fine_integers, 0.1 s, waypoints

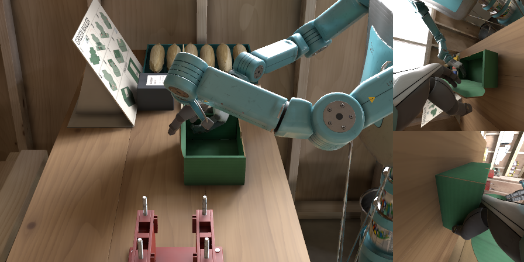R 556 -108 40, 79 -6 -61, 1 100 -9, 4, tips 11 36 123, 18 55 125, 4 56 122. L 588 148 190, 41 -31 -86, 56 83 -3, 58, tips 15 -11 124, 21 -83 125, 4 -83 125. Base. Camera 565 1239 772, -1 -88 -48, -100 1 0
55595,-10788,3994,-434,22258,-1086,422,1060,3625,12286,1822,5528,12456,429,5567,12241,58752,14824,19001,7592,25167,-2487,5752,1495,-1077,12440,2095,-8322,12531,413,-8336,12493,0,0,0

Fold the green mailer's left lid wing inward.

55538,-10906,3356,-404,22377,-989,0,1372,5787,11391,1945,4008,11811,447,5238,12090,59032,12668,18794,7399,25293,-2364,5827,1506,-1031,12438,2092,-8359,12531,417,-8373,12496,14,-4,-1
